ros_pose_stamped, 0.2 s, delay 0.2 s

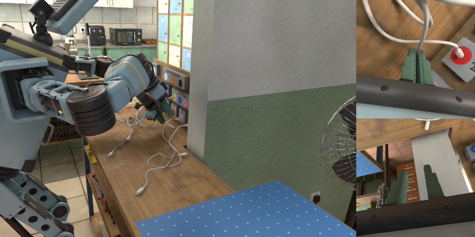R 482 -330 234, 57 0 -82, 1 100 0, 28. L 632 62 36, 55 22 -80, 67 45 59, 3. Base. Camera 65 -1217 568, 43 83 -35, 89 -45 3
right_pose: {position: {x: 0.4822, y: -0.3301, z: 0.2342}, orientation: {x: 0.003, y: 0.954, z: 0.001, w: 0.300}}
right_gripper: {position: 0.0282}
left_pose: {position: {x: 0.6321, y: 0.0618, z: 0.0356}, orientation: {x: 0.463, y: 0.829, z: 0.245, w: 0.197}}
left_gripper: {position: 0.0032}
base: {forward: 0.0000, left: 0.0000, turn_left: 0.000}

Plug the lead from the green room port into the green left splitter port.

right_pose: {position: {x: 0.4822, y: -0.3302, z: 0.2345}, orientation: {x: 0.003, y: 0.954, z: 0.001, w: 0.300}}
left_pose: {position: {x: 0.6170, y: 0.0613, z: 0.0372}, orientation: {x: 0.462, y: 0.829, z: 0.245, w: 0.197}}
left_gripper: {position: 0.0000}
base: {forward: 0.0001, left: 0.0000, turn_left: 0.000}
